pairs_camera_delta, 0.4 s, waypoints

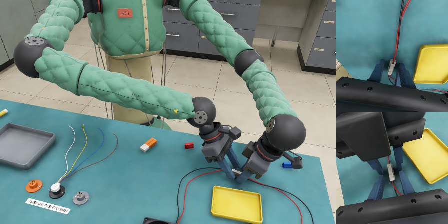R 196 173 809, 51 83 25, -51 52 -69, 38. L 222 184 799, -30 64 70, -50 52 -69, 38. Camera 1495, 1 -80 -61

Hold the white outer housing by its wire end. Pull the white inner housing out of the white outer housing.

R: position x=+0 y=+1 z=+0 grip=-35 | L: position x=+0 y=+0 z=+0 grip=-38
